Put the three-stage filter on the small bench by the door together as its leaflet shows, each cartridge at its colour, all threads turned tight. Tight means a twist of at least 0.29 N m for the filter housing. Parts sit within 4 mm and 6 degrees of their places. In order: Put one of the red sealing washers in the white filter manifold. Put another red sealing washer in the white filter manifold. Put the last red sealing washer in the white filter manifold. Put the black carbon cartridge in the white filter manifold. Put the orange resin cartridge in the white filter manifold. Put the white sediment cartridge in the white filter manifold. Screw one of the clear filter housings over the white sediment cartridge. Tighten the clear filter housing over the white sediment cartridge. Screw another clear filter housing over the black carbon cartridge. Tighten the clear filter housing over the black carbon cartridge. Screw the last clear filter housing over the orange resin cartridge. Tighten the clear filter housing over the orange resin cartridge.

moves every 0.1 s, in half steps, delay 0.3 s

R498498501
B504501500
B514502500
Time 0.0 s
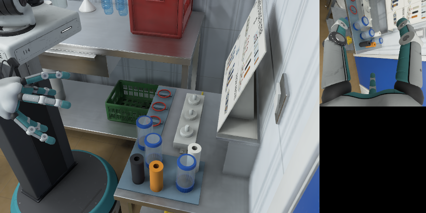C540 R431623394580554526539487409158t500410647i585472647m553573647r447573647l415472647e378506436

B524503500
R509502499 B527503500
B522503500
B511502500
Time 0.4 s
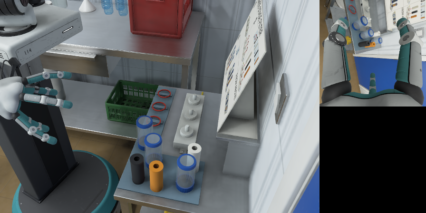C540 R436622392580554526539487409158t500410647i585472647m553573647r447573647l415472647e383506434

hold
hold
hold
hold
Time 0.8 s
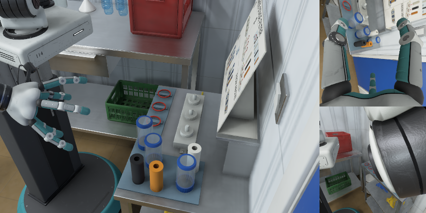C540 R443623389579555527539488409158t500410647i585472647m553573647r447573647l415472647e389506432

hold
hold
hold
hold
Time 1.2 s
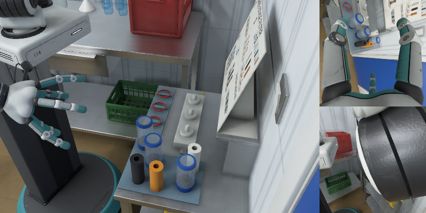C540 R442623389580554526539488409158t500410647i585472647m553573647r447573647l415472647e388506432

R506502508500496503500t500503500i497501500m498498500r502498500l503501500
R515508514499492506500t500506500i494502500m496495500r504495500l506502500
R528516526499484508500t500509500i491503500m495492500r505492500l509503500
R542524542498476511500t500511500i490503500m494491500r506491500l510503500
